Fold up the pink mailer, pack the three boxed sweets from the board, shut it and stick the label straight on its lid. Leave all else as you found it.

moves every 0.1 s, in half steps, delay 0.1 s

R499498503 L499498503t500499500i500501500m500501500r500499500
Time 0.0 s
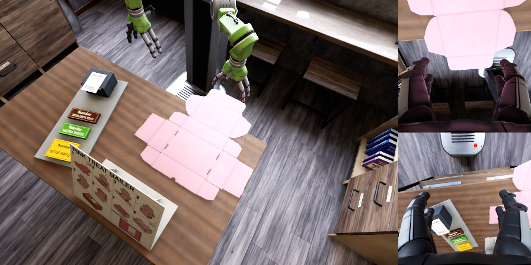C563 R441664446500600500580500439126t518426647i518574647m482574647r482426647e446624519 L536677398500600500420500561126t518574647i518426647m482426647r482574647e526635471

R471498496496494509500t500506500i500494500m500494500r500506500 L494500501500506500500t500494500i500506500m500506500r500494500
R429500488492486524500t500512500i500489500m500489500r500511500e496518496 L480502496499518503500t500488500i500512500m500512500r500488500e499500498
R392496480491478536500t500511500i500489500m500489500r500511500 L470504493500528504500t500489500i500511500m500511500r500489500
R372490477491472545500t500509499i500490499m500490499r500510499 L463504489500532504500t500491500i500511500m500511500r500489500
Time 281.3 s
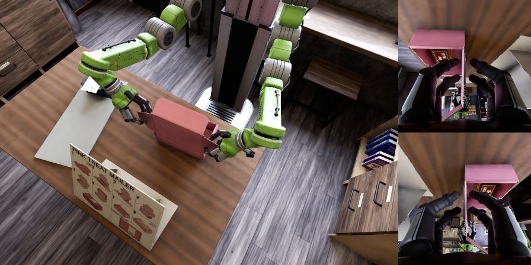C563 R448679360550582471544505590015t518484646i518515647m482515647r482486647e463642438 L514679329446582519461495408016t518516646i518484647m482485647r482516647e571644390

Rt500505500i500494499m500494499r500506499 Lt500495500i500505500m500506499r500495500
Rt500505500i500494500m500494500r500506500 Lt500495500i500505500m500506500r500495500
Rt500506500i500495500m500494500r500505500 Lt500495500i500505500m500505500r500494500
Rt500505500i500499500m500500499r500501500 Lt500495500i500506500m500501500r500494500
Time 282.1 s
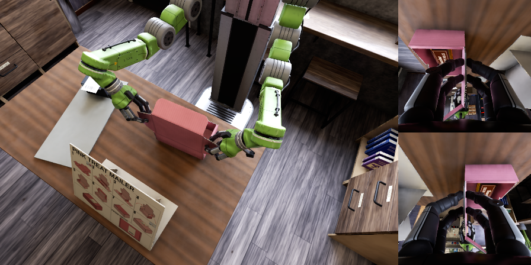C563 R448679360550582471544505590000t518493646i518507646m482508646r482493647e463642438 L514679329446582519461495408000t518508646i518493646m482493647r482508647e571644390

Rr500519490 Lt500488494i500517491
Lr500482491
hold
R501498502
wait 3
R504498509498518501500 L504498507500484500500
R509498518497536499500 L507498514499468503500
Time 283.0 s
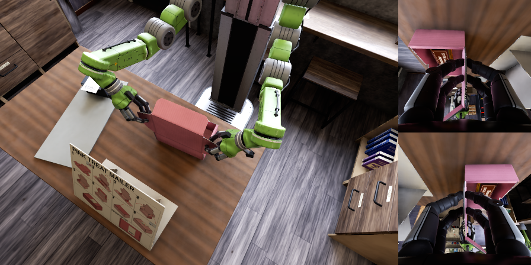C563 R448679360550582471544505590000t518493646i518507646m482507646r482494646e463642438 L514679329446582519461495408000t518507646i518494646m482494646r482507646e571644390

R516500528493548499500 L510500529495454507500
R522502531487554502500 L512502537491446509500
R525504532485560501500 L509504540490442512500
R527506527483562497500 L504506538491440513500
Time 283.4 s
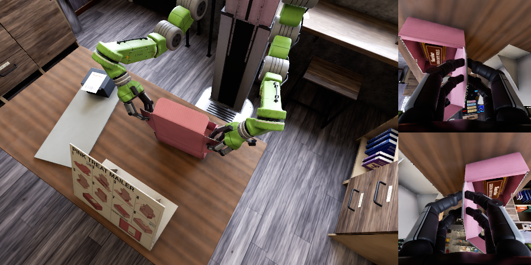C563 R450679363538580453569509572000t518492646i518506646m482507646r482494646e471654450 L516679333440580499491491401000t518508646i518494645m482493646r482507646e576653404

R529510521482562496500i500484491m500481491 L498510537492438515500i500515493
R530512519482562496500 L496512536493438517500
R530512516483562493500 L493512535496438518500
R531512509484562490500 L488512530496440518500
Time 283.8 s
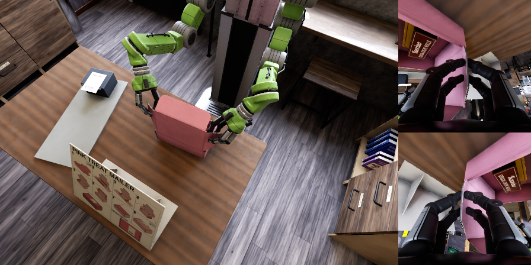C563 R454680368513573433593514533000t518492646i518505645m482508646r482494646e487666468 L516680339441573466535486407000t518508646i518494645m482494646r482507646e582663426

R530510503483560488500 L484510526498440519500
R530508501485560487500 L481510525500440518500
R528506497489560487500 L479508521504442516500
R526504494491558487500 L478506518505444515500
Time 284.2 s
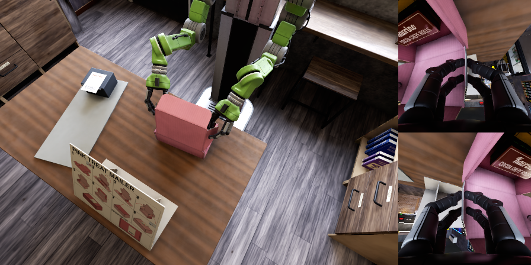C563 R459681370486566426599509489000t518492646i518505645m482508646r482494646e497670481 L515681344453566441572491432000t518508646i518494645m482494646r482507646e587666439

R522500491492550488500 L479504513505450515500
R518500491492544488500 L480502510504456513500
R514500493494534492500 L484502508503466510500
R513502498491522496500 L489504510497478508500
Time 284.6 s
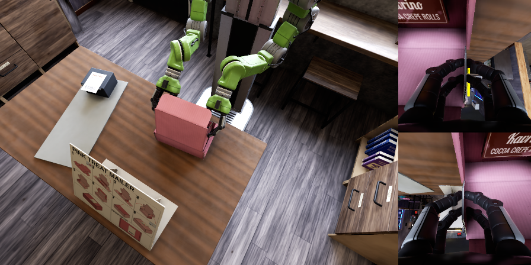C563 R463682369465564432589499454000t518492646i518505645m482508646r482494646e499670482 L511681346470564429592501462000t518508646i518494645m482494646r482507646e585666439

R510508506486510503500 L497510513490490507500
R507514514482500509500 L505516515482500509500
R507518519478494513500 L509520518476506510500
R505520520476492514500 L511522517473508509500
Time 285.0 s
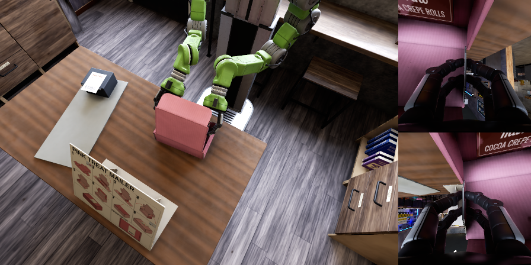C563 R465683369458558430584495446000t518492646i518506645m482507646r482494646e500671486 L511683348474558423596505471000t518507646i518494646m482494646r482507646e587667440

R506518517478492513500 L510522515475508508500
R504516513482492513500t500510495i500488495m500485493r500515493 L506520513479506506500
R502510508490490512500t500503499i500496499m500495498r500505498 L504514507488504504500
R498502505498488510500t500499500i500501500m500501500r500499500 Li500515493r500481490
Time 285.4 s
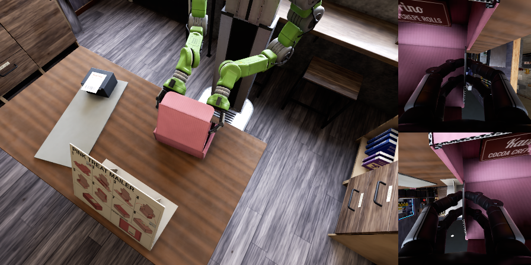C563 R465686372457543420587496451000t518492646i518506646m482507646r482494647e502673497 L512686351467543416594504466000t518507646i518494646m482494646r482507646e596669447

R496500502501490506500t500498500m500502500
R498500501t500498500i500501499m500502500r500499499
Rt500498500i500502500m500503500r500499500
Rt500495499i500506500m500506500r500494499
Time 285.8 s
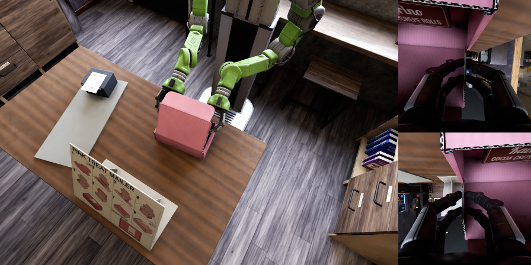C563 R465687373460541418590499457002t518489647i518507646m482509647r482491647e503673500 L513686351466541415594504465000t518507646i518494646m482494646r482507646e597669447

Rt500493499i500508500m500507500r500491499
Rt500493499i500507500
Rt500497500i500505501r500496500
R499500498t500501501r500500501
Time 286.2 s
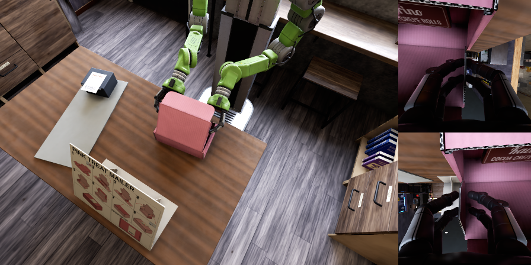C563 R465687373461541418590499457017t518482646i518514646m482516647r482483646e503673500 L513686351466541415594504465000t518507646i518494646m482494646r482507646e597669447

hold
Rr500501500
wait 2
R501498502
R503496505
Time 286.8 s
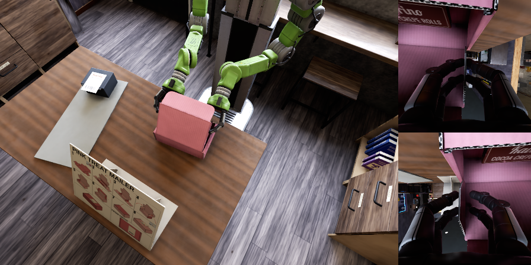C563 R465687373460541418590499457018t518483647i518517647m482517647r482483646e503673499 L513686351466541415594504465000t518507646i518494646m482494646r482507646e597669447

R513488522499504498500
R525478541498508496500
R530474552497508495500
R531470554500504496500t500498499i500503500m500503500r500497500
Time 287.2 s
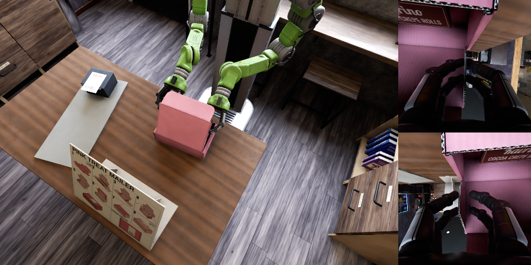C563 R467685377459541418589498454019t518482647i518517647m482517647r482483646e502672503 L513686351466541415593504465000t518507646i518494646m482494646r482507646e597669447

R535464561514488502500t500492500i500508500m500509500r500491500
R538456566530468510500t500489500i500512500m500512500r500488500
R536442558541452515500r500491500e521478514
R533432544547442517500e520482468 Le500502500
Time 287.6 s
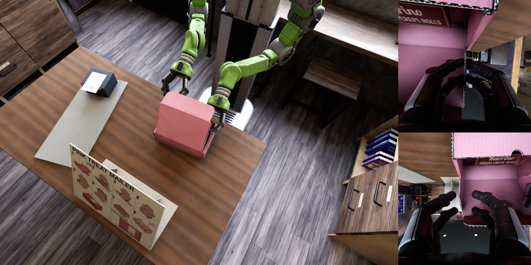C563 R475678389465548420592503462033t518475647i518524647m482524647r482476647e503667514 L513686351466541415593504465000t518507646i518494646m482494646r482507646e597669447

R532422529550436515500i500502500
R530422516550436515500
R523432488551436517500
R514446457552438519500
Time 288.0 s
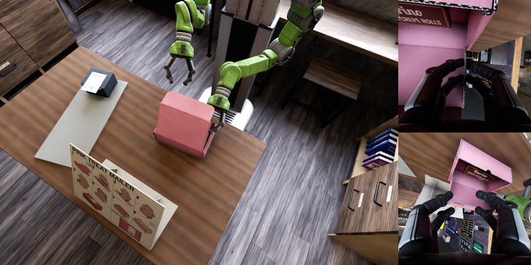C563 R482664397490571430598520506042t518471647i518529647m482529647r482471647e504663502 L513686351466541415594504465000t518507646i518494646m482494646r482507646e597670447

R505466435549442518500
R498484425544446516500e463426360 Le500502500
R495496424540448513500
R495498424540450513500
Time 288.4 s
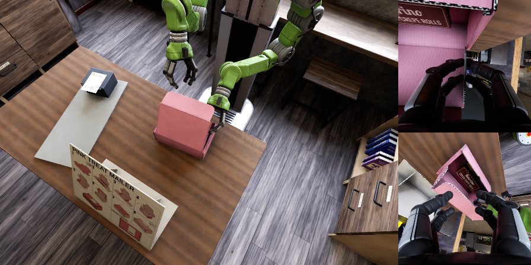C563 R484657386503590457582522553042t518471647i518529647m482529647r482471647e497648471 L513686351466541415594504465000t518507646i518494646m482494646r482507646e597670447

R496504426541450515500
R497518428544446516500
R498528438541450515500
R501528466523470511500 Li500514494m500521489
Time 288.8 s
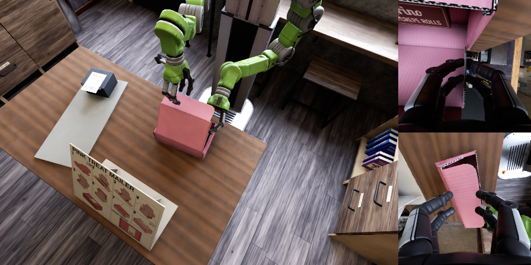C563 R483659371504599489555507584042t518471647i518529647m482529647r482471647e493631446 L513686351466541415594504465000t518507646i518494646m482494646r482507646e597670447

R500526491
R500526504498498501500
R500520504
R499512503
